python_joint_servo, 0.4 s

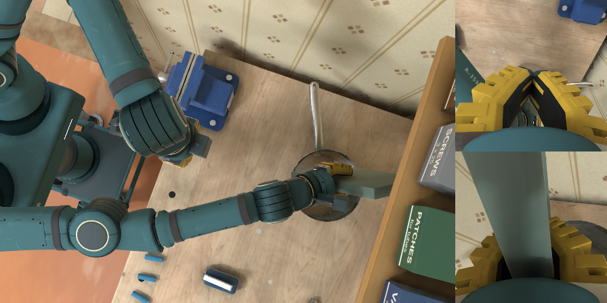R joints -12 96 86 21 78 -33 13, 843 198 1122, 71 52 -48, 45 -86 -26, 3. L joints 33 30 70 96 -48 84 45, 520 141 1286, 11 0 -99, -1 100 0, 0. Torso joints 203. Camera 618 101 1985, -3 7 -100, 94 34 -1
right.servo_j([-0.210, 1.672, 1.499, 0.375, 1.366, -0.578, 0.234])
right.gripper.move(0.003)
left.servo_j([0.582, 0.519, 1.218, 1.683, -0.838, 1.461, 0.786])
left.gripper.move(0.000)
torso.move(0.203)

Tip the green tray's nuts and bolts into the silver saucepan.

right.servo_j([-0.118, 1.661, 1.450, 0.521, 1.261, -0.525, 0.616])
right.gripper.move(0.000)
left.servo_j([0.582, 0.519, 1.218, 1.684, -0.838, 1.461, 0.787])
